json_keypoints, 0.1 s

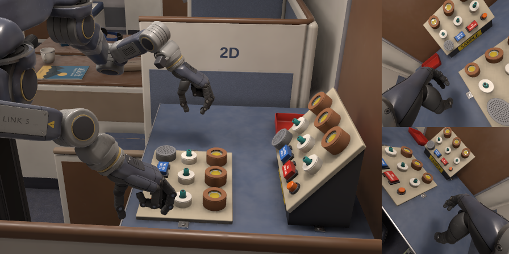R 341 -250 132, 0 0 -100, 94 34 0, 68, tips 15 5 124, 24 88 126, 6 88 126, -10 40 66, -22 39 59. L 413 236 133, 0 0 -100, -100 0 0, 31, tips 14 -23 124, 24 -70 125, 6 -70 125, -10 -41 66, -21 -39 59. Base. Camera 489 -989 699, -6 89 -46, 100 7 0
{"right": {"points": [341.0, -250.6, 251.8, 299.5, -265.3, 131.8, 382.0, -235.1, 131.7], "thumb": [15.1, 5.3, 124.4], "index": [23.5, 88.1, 125.5], "middle": [6.2, 88.1, 125.6], "ring": [-9.9, 39.9, 66.1], "little": [-21.5, 38.9, 59.5]}, "left": {"points": [413.2, 236.1, 252.8, 387.2, 236.5, 132.9, 438.5, 236.4, 132.7], "thumb": [14.3, -23.4, 123.8], "index": [23.8, -69.7, 125.2], "middle": [6.3, -69.8, 125.1], "ring": [-9.9, -40.8, 66.2], "little": [-21.2, -39.4, 59.4]}, "base": [0.0, 0.0, 0.000]}

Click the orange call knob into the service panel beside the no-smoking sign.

{"right": {"points": [341.4, -250.9, 251.4, 299.7, -265.7, 131.5, 382.3, -235.5, 131.3], "thumb": [15.1, 5.4, 124.5], "index": [23.5, 88.3, 125.5], "middle": [6.1, 89.0, 125.6], "ring": [-9.9, 40.0, 65.7], "little": [-21.3, 38.9, 59.6]}, "left": {"points": [413.3, 248.7, 252.3, 387.1, 249.5, 132.4, 438.6, 249.4, 132.3], "thumb": [14.4, -23.4, 123.8], "index": [23.8, -69.6, 125.2], "middle": [6.3, -69.9, 125.0], "little": [-21.0, -39.4, 59.5]}, "base": [0.0, -0.2, 0.000]}
